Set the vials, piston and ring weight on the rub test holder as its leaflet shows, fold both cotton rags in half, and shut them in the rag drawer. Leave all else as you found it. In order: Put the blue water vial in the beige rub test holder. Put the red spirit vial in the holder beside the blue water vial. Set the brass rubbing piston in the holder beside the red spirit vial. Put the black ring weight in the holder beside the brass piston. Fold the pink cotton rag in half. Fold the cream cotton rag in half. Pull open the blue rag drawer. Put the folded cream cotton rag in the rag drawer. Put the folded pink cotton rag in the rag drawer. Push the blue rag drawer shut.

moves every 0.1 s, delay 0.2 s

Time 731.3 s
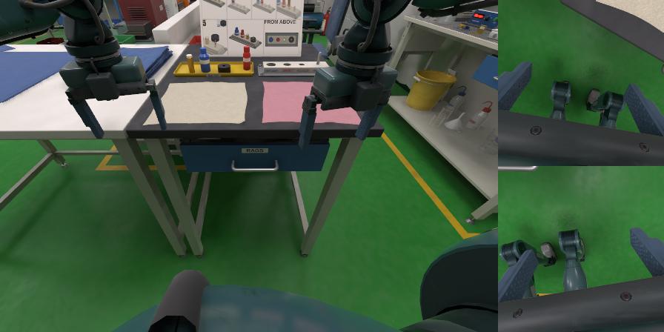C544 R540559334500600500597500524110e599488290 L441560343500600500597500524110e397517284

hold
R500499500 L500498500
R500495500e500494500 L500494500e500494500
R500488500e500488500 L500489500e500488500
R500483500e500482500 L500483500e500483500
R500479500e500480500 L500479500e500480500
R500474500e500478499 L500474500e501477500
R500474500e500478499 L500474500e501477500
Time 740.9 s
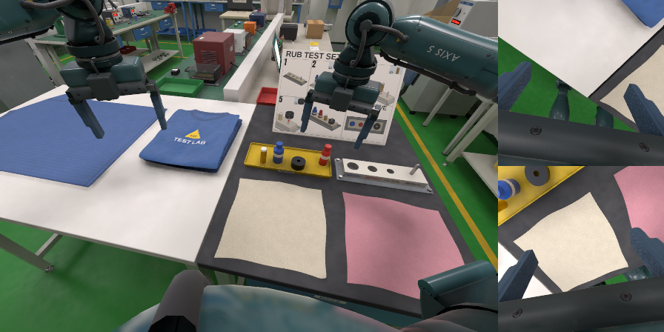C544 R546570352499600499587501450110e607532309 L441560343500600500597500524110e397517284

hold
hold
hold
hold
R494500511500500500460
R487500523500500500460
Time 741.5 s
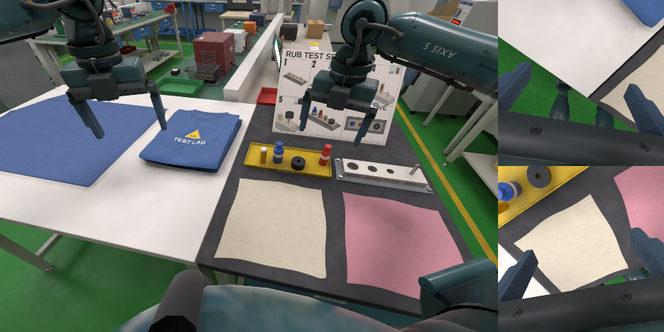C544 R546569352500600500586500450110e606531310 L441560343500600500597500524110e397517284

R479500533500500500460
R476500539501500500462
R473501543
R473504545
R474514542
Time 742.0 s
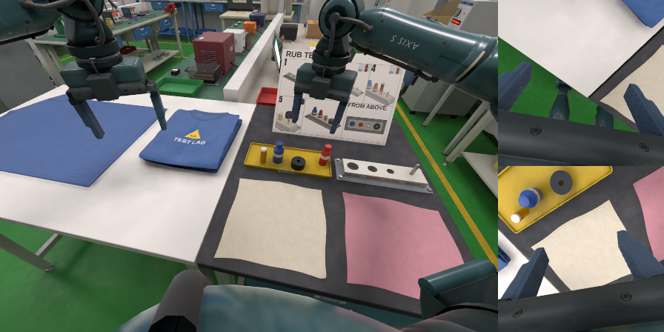C544 R537569366500600500586500450073e592530320 L441560343500600500597500524110e397517284

R478526536
R487537523
R495542511
R499538503
R500529500
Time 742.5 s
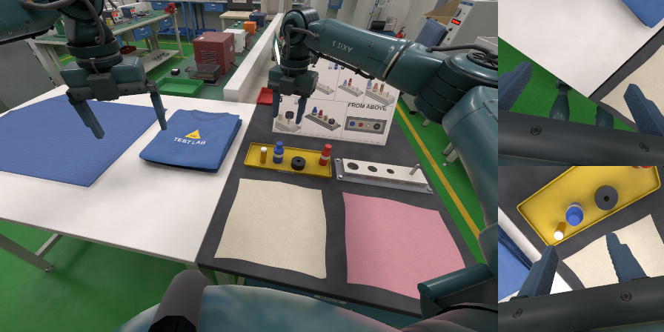C544 R527581383500600499586500450058e577535327 L441560343500600500597500524110e397517284

R500516500
hold
hold
hold
R498507502
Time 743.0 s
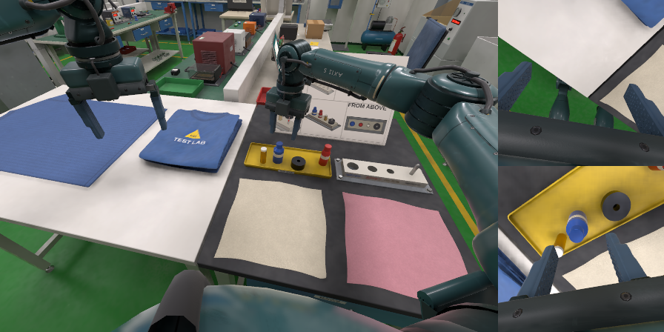C544 R527591384500600500586500450058e577539327 L441560343500600500597500524110e397517284

R496515504500500499500
R497524503
R498529501
R501532500
R500530500
R500525500
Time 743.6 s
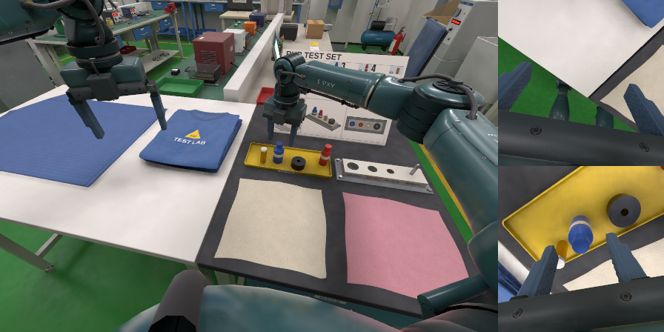C544 R526602385501600500586499450058e574544328 L441560343500600500597500524110e397517284

R500519500e497505501
R500510500
hold
hold
R500500500500500500465
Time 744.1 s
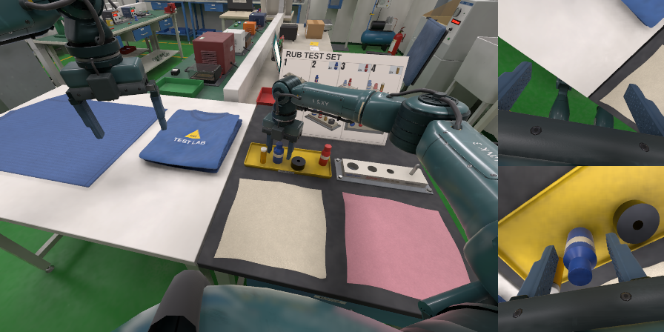C544 R526612385501600500586500450058e574547328 L441560343500600500597500524110e397517284

hold
hold
hold
hold
hold
hold
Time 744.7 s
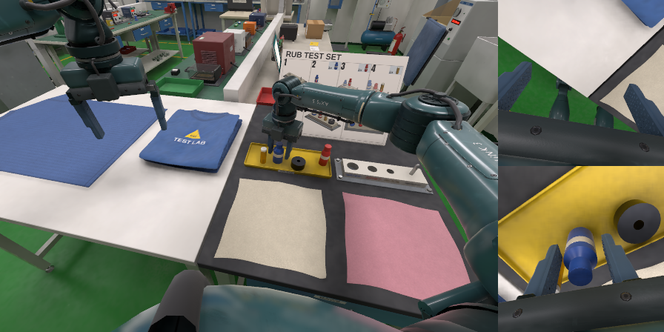C544 R526612385501600500586500450039e574547328 L441560343500600500597500524110e397517284

hold
R500498500
R500488500
R500476500
R500463500
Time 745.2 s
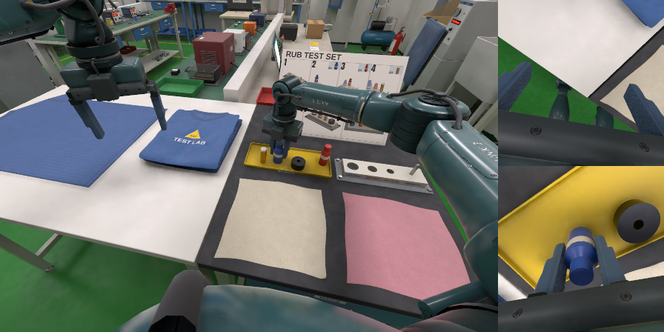C544 R526610385501600500586499450033e574546328 L441560343500600500597500524110e397517284

R503457499
R516459497500499500500
R532468494500497500500
R545482491499496500500
R552493489499496500500
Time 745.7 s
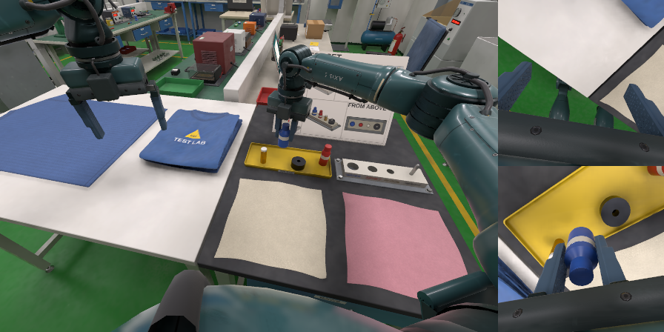C544 R533591384501600501587500451033e581538326 L441560343500600500597500524110e397517284

R555499488500496500500
R555500488500495500500
R555500488499495500500
R555500488499496499500
R555502488500496499500
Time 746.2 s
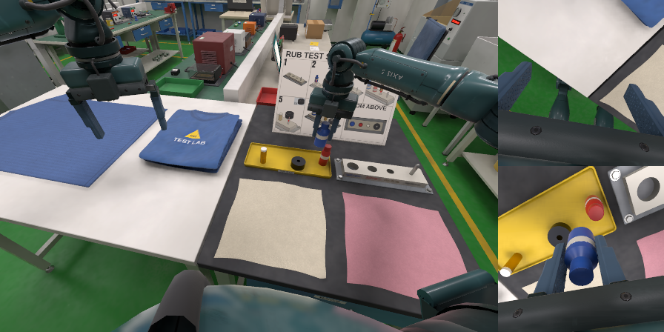C544 R560589377500600500591500459033e602538314 L441560343500600500597500524110e397517284

R552506489500496500500
R538518492
R521530496
R508532498
R503526499
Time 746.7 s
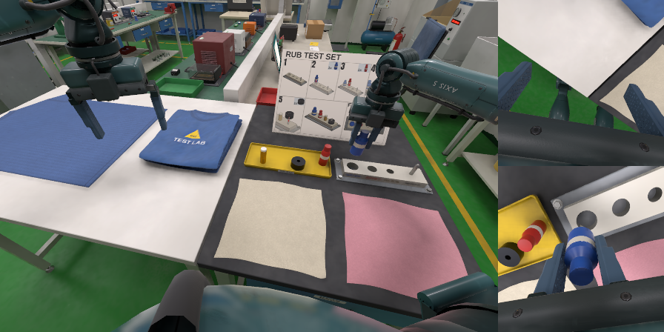C544 R582596372500600500593500463033e613541304 L441560343500600500597500524110e397517284

R501514500
R500505500
hold
hold
hold
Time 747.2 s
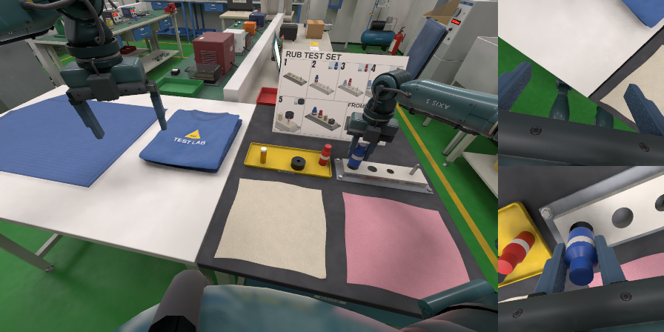C544 R583604372501600500593499463033e613543303 L441560343500600500597500524110e397517284

R500501501
R501503501
R501505501
R500505501
R500505500
R500505500
R500505500
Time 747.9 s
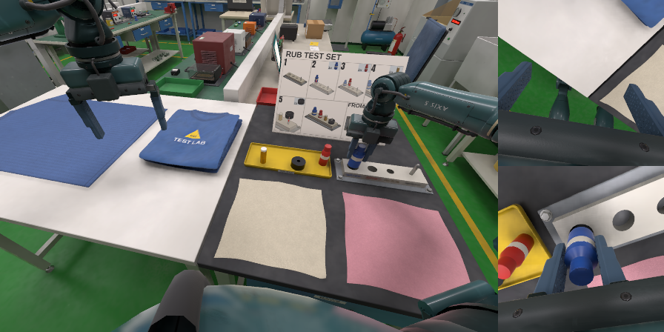C544 R583606373500600500593500463033e613543304 L441560343500600500597500524110e397517284

R500505500
R500505500
R500505500
R499505500e500497500
R500505500
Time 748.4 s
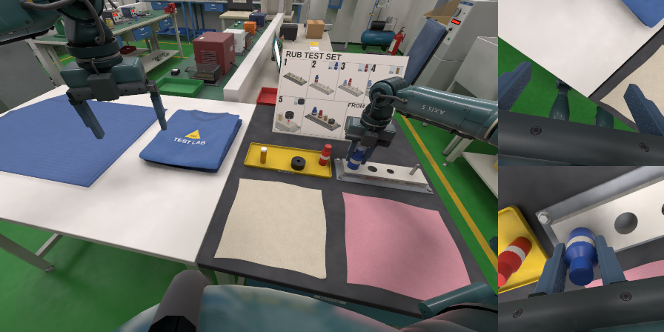C544 R584608373501600500593500463033e613544304 L441560343500600500597500524110e397517284

R500505500
R500505500
R500505500
R500504500
R500503500
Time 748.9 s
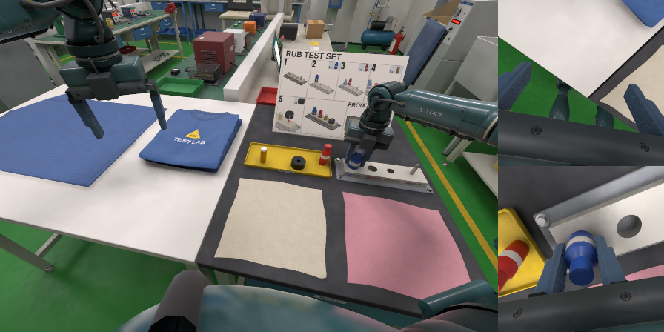C544 R583611373501600500593500463033e612543304 L441560343500600500597500524110e397517284

hold
hold
R500500500
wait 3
R500501500500500500510
hold
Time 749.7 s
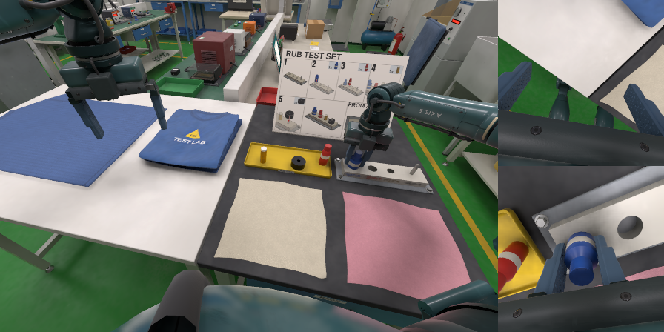C544 R584611373501600500593499463033e612543304 L441560343500600500597500524110e397517284

hold
hold
R500495500500500500508
R500485500
R500472500500499500500
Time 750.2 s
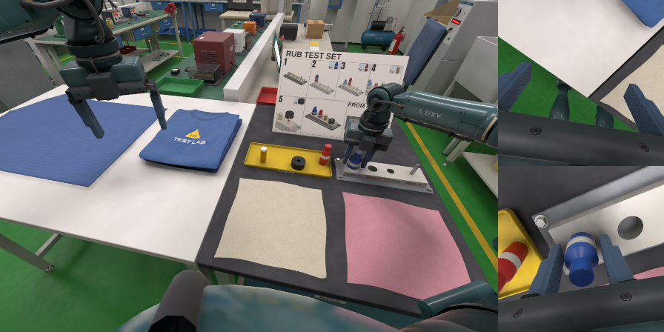C544 R583611373501600500593499463051e612543304 L441560343500600500597500524110e397517284

R498461500500497500500
R491458503500495500500
R476468510500492500500
R462481515500491500500
R457495517499492500500
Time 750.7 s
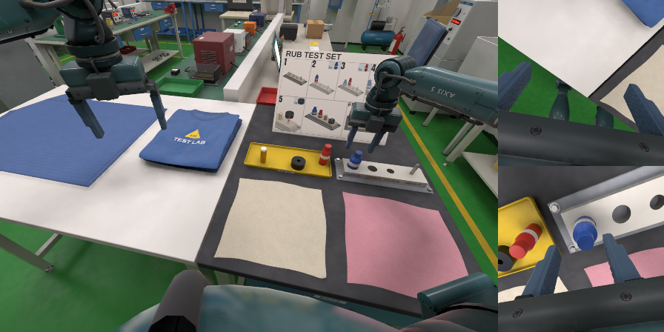C544 R579593375500600501595500470051e611539306 L441560343500600500597500524110e397517284

R463505515499494500500
R475515510
R487518505
R495512502
hold
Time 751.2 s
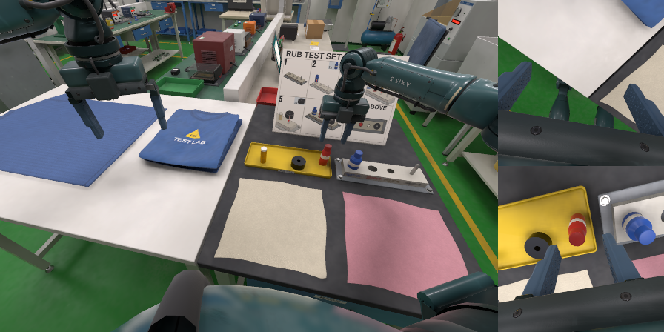C544 R563596381501600499598499479051e600540316 L441560343500600500597500524110e397517284

hold
R501507501
R501516501501500501500
R501524501
R501526501
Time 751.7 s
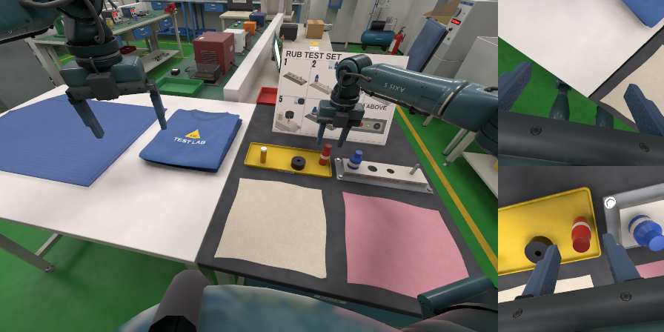C544 R563601381500600500598500478051e600542316 L441560343500600500597500524110e397517284

R500524500
R499519500e498502501
R499510500e500500499
R500503500
hold
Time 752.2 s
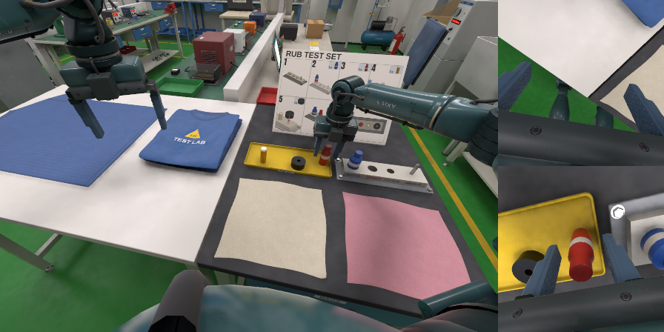C544 R563611381500600500598500479051e599545316 L441560343500600500597500524110e397517284

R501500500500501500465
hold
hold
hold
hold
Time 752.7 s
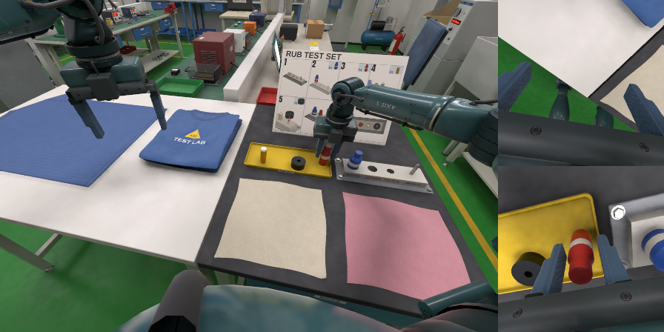C544 R563611381500600500597501478028e599545316 L441560343500600500597500524110e397517284

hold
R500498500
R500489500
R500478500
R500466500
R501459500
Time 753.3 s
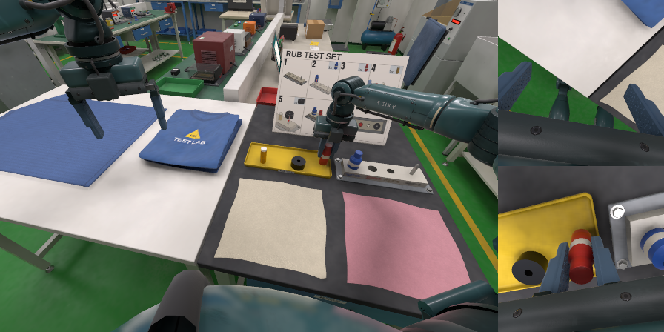C544 R563608381500600500597501478026e600544316 L441560343500600500597500524110e397517284

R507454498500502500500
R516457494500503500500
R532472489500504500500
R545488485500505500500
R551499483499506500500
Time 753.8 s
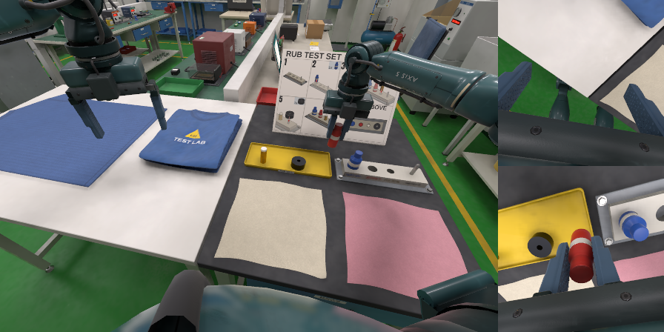C544 R568587380499600501597501475025e605537312 L441560343500600500597500524110e397517284

R551501483499506500500
R548508484500505500500
R542517486500504500500
R526529491500503500500
R511535497
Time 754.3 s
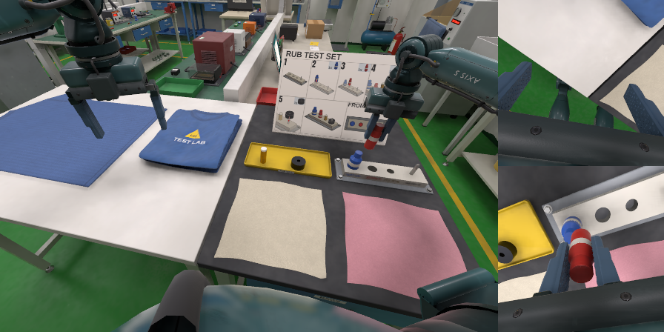C544 R593588371499600501594501466025e617539298 L441560343500600500597500524110e397517284

R502533499
R500525500
R499513500
hold
hold
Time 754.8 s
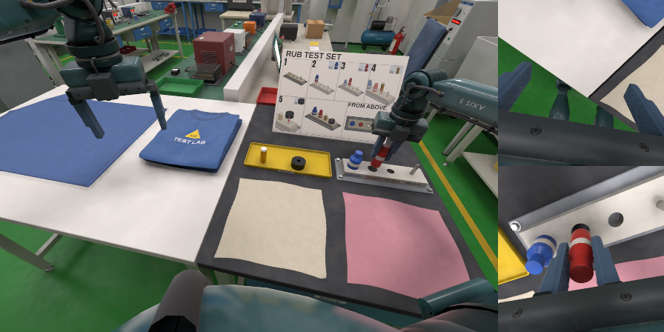C544 R598603369499600501593501464025e618542297 L441560343500600500597500524110e397517284

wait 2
R500500500
R500501501
hold
R500503501
R500504500
R500505500
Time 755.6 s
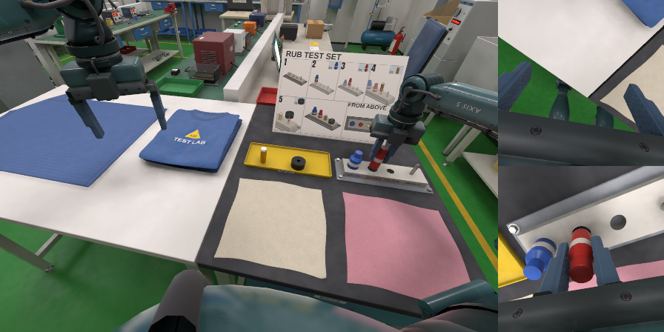C544 R598604370499600501593501464025e618542297 L441560343500600500597500524110e397517284

R500505500
R500506500
R500506500
R501506500
R501505500
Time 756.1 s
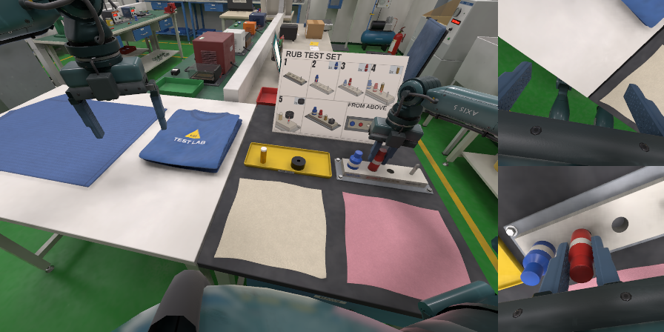C544 R598606370499600501593501464025e618543297 L441560343500600500597500524110e397517284

R500505500e500497501
R500505500
R500505500
R500505500
R500505500
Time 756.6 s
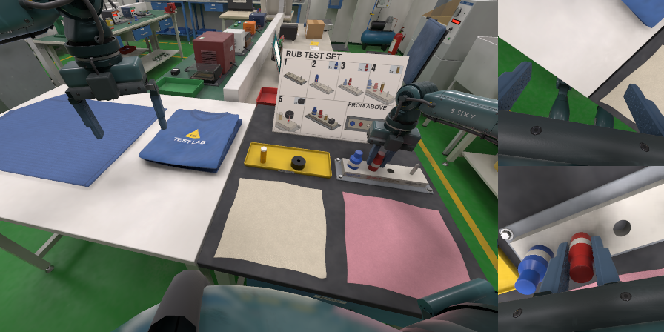C544 R598609370499600501593501464025e618542297 L441560343500600500597500524110e397517284

R500505500
hold
hold
hold
R500501501
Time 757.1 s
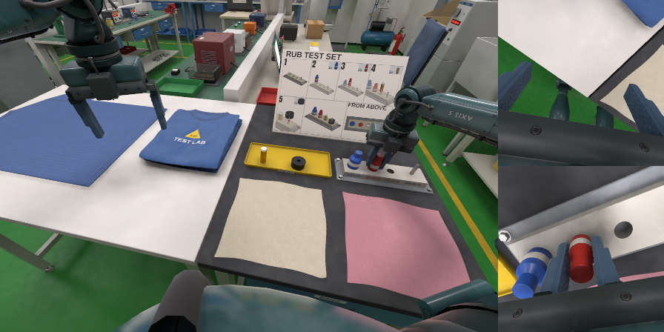C544 R598610370500600501593501464025e618542298 L441560343500600500597500524110e397517284

hold
hold
hold
R500500500500500500500
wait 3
R500500500500500500511
hold
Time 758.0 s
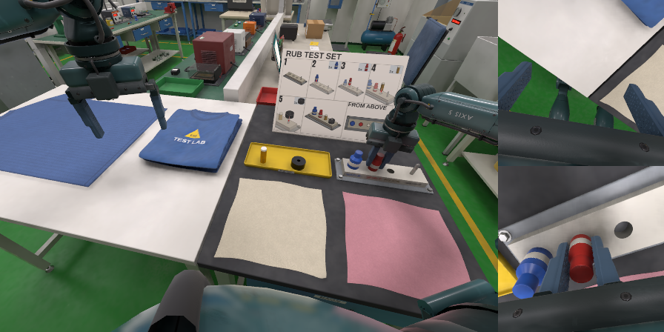C544 R598610370499600500593501464025e618542298 L441560343500600500597500524110e397517284

hold
hold
R500498500
R500489500
R500477500
R499464500
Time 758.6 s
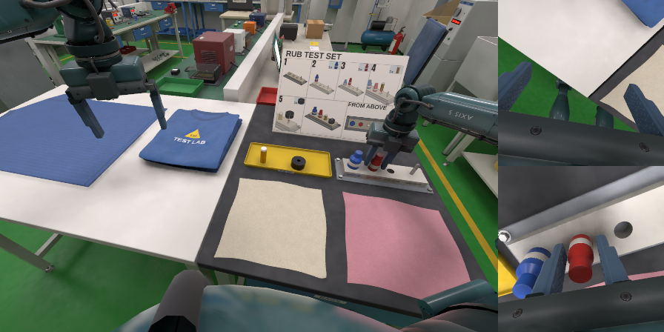C544 R598610370499600500593501464036e618542297 L441560343500600500597500524110e397517284

R494459502
R478466504
R461479507500499500507
R450490508500498500500
R447497509499497500500
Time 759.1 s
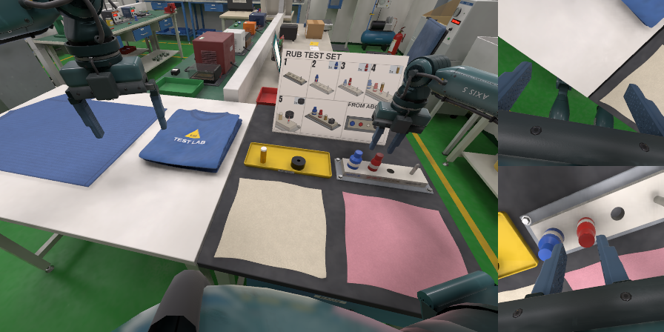C544 R592593371499600501593501464036e616539300 L441560343500600500597500524110e397517284

R447500508499496500500
R447501508500496500500e474497525
R446500508500497500500e472495524
R446500509500497500500
R447500509500496500500
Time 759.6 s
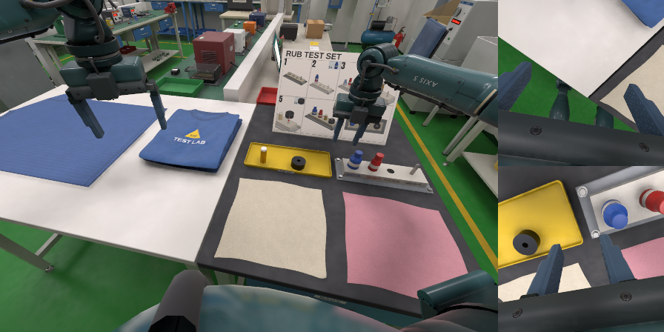C544 R564591375500600500595500470043e603538313 L441560343500600500597500524110e397517284

R447500509500496500500
R447500509500497500500
R447500509500497500500
R447500509500497501500
R449502508500497501500
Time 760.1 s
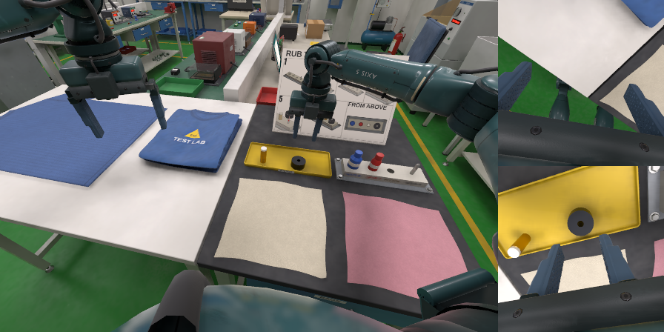C544 R537591380500600499597499475043e584537325 L441560343500600500597500524110e397517284

R456511507
R466520505
R481525503
R493523501
R499514501
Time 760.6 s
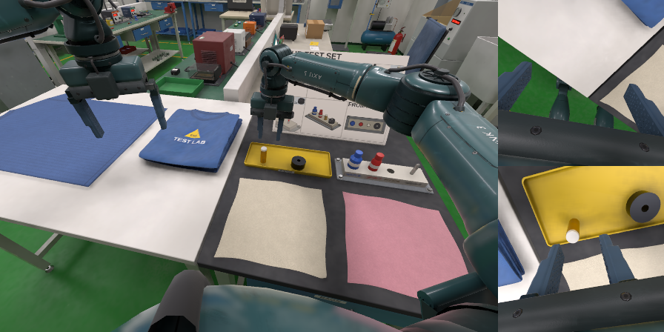C544 R514596384500600499598500478043e566541330 L441560343500600500597500524110e397516284

hold
R500500500
hold
R501502500
R500510499
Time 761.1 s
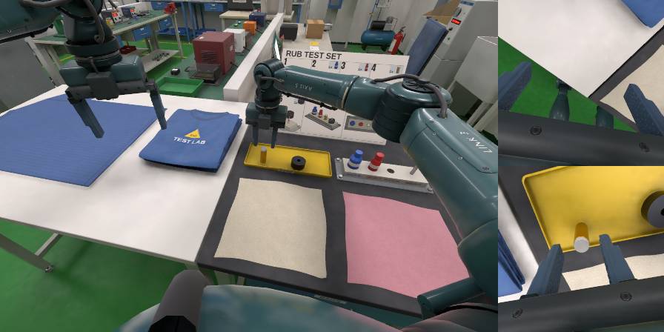C544 R513601384500600499598500478043e565542330 L441560343500600500597500524110e397517284

R500518498
R500522499501500499500
R500520500
R500511500
R500504500
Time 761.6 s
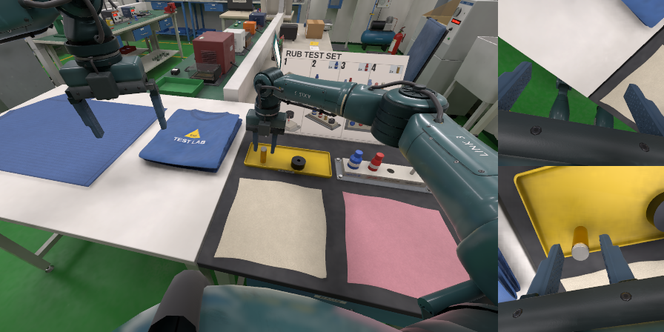C544 R513609384500600500598500478043e565546330 L441560343500600500597500524110e397517284

hold
R500500500500500500466
hold
hold
hold
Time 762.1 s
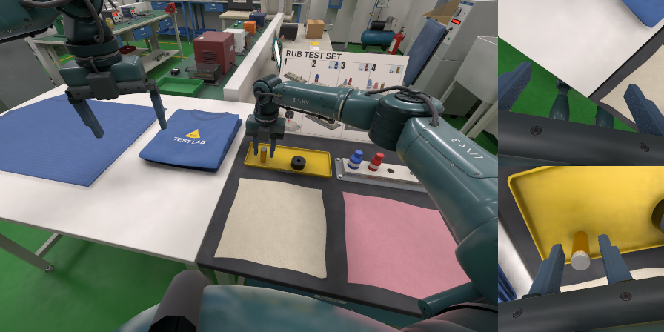C544 R513611384500600500598500478032e565547330 L441560343500600500597500524110e397517284

hold
hold
R500497500
R500487500
R500475500
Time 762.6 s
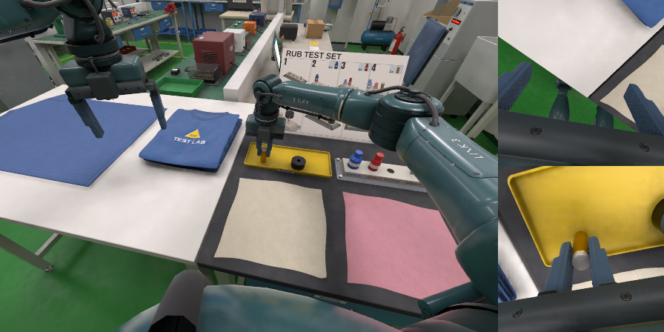C544 R513610384501600500598500478019e565547330 L441560343500600500597500524110e397517284

R500463500
R502456499
R510453498
R522458496
R538474494500501500500
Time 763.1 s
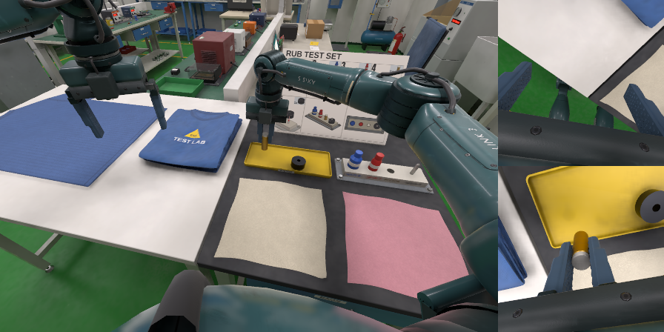C544 R515592383500600501598500478019e568538329 L441560343500600500597500524110e397517284

R550491491500502500500
R556499490499503500500
R555500490499503500500
R555500491499503500500e541499479
R555500491500503500500e538499478
